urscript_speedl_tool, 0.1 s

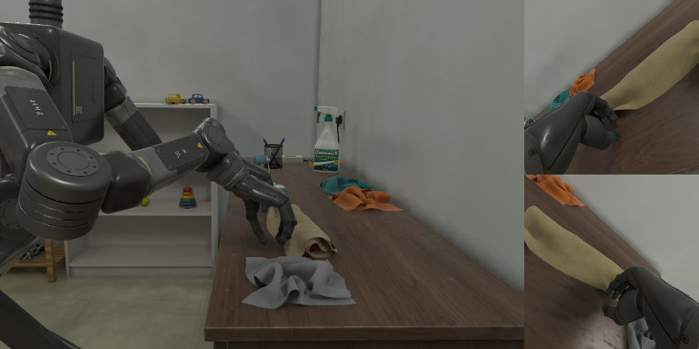R 23 278 810, 12 99 1, 99 -13 12, 16, tips 15 31 124, 21 62 125, 4 63 125, -13 63 122, -27 65 109. L -6 281 1046, 12 99 1, -99 12 -10, 15, tips 15 -32 125, 21 -62 125, 4 -62 125, -12 -62 122, -27 -64 110. Base. Camera 1108, 0 18 98, 100 -1 0

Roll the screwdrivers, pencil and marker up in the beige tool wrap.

speedl(in_tool([-0.004, 0.017, -0.060, 0.13, -0.03, 0.12]), a=5) # right
rq_move(212) # right
set_thumb([0.000, 0.000, 0.000]) # right
set_index([0.000, 0.000, 0.000]) # right
set_middle([0.000, 0.000, 0.000]) # right
set_ring([0.000, 0.000, 0.000]) # right
set_little([0.000, 0.000, 0.000]) # right
speedl(in_tool([-0.006, -0.028, -0.039, -0.14, 0.03, 0.04]), a=5) # left
rq_move(214) # left
set_thumb([0.000, 0.000, 0.000]) # left
set_index([0.000, 0.000, 0.000]) # left
set_middle([0.000, 0.000, 0.000]) # left
set_ring([0.000, 0.000, 0.000]) # left
set_little([0.000, 0.000, 0.000]) # left
set_base([0.000, 0.000, 0.00])
